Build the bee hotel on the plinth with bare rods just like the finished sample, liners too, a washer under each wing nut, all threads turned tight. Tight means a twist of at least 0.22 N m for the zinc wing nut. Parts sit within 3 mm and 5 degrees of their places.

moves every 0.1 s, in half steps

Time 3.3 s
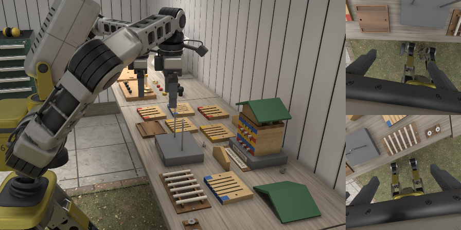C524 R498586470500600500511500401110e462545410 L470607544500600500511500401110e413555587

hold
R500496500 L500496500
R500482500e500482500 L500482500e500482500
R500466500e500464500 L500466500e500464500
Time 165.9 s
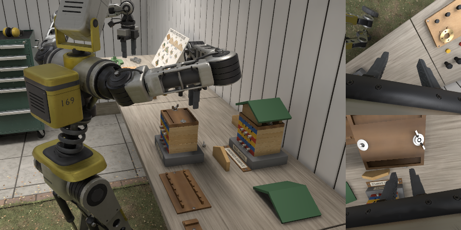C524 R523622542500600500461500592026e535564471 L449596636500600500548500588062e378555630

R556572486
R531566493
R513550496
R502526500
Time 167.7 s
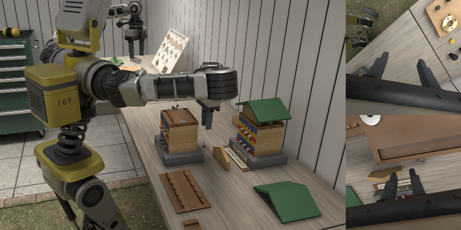C524 R533637529500600500470500595026e532570460 L460596632500600500556500583062e387555633

B500500447
L502500500 B500500440
B500500434
R500500498 B500500428
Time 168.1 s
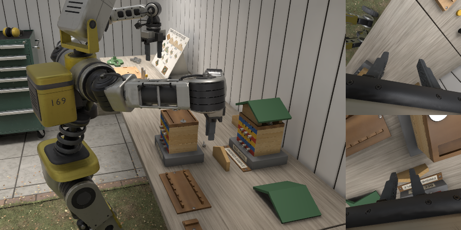C524 R534637507500600500488500599026e521570440 L481596622500600500570500571062e409555636

B500500424
B499500421
B499500419
R500500500 B500500417
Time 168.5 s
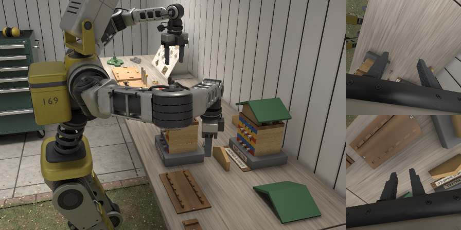C524 R528637479500600500512500599026e500570417 L505596603500600500585500552062e437555634

B500500418
B500500419
B500500422
B500500425
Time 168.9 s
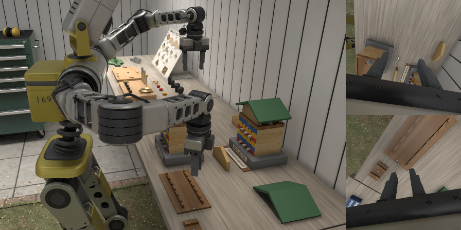C524 R516637453500600500535500594026e474570399 L523596579500600500595500531062e465555625

L500500500 B500500430
B500500435
B500500442
B500500449
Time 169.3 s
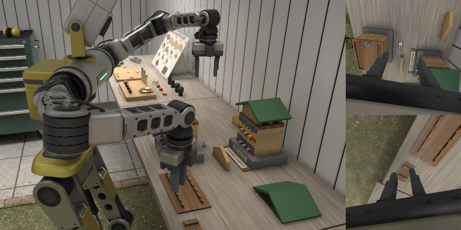C524 R503637435500600500552500585026e451570390 L534596558500600500599500512062e486555613

B500500457
L500500502 B500500466
R502500502 B500500475
B500500484
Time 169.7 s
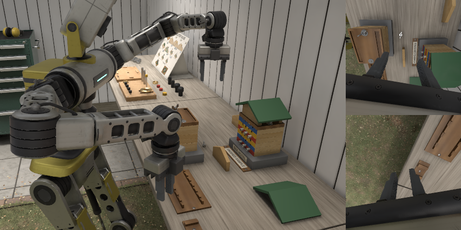C524 R495637427500600500560500580026e437570387 L537596546500600500600500503062e496555605

L498500502
L498500502
R500500502
hold
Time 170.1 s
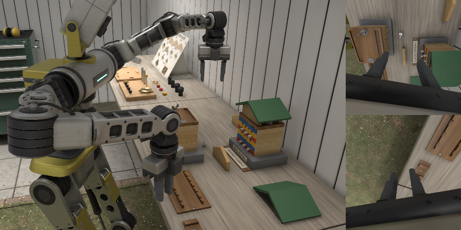C524 R495637427500600500560500580026e436570387 L537596546500600500600500503062e497555605

hold
hold
hold
L500526500
L500556500
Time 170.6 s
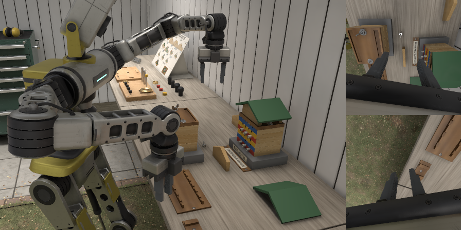C524 R495637427500600500560500580026e436570387 L537600546500600500600500502062e497556605

L500592502
L500614502
L500626502
L500626502e509542505
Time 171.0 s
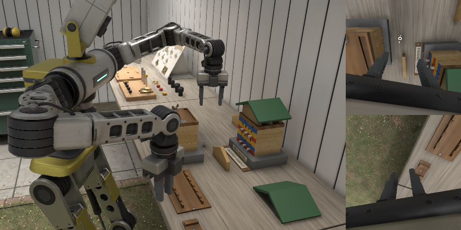C524 R495637427500600500560500580026e436570387 L537624546500600500600500503062e499565607

L500622502e510536498
L500614500
L502606500
L502596500
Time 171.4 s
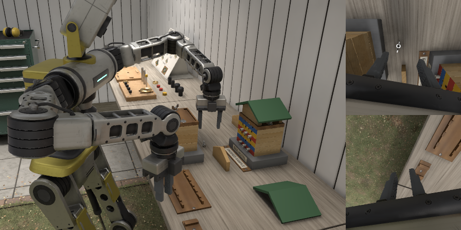C524 R495637427500600500560500580026e436570387 L537648547500600500600500502062e501573606

L500578500
L498558500
L500532500
hold
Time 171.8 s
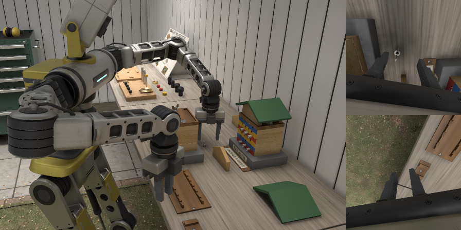C524 R495637427500600500560500580026e436570387 L537659547500600500600500502062e503579605

L500500500
hold
L500502500
L500516500
L502534500
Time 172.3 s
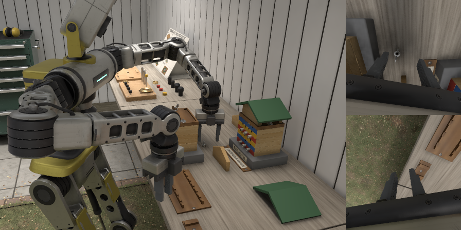C524 R495637427500600500560500580026e436570387 L537661547500600500600500502062e503580605

L502538500
L500532500
L500518500
L500506500500500500460
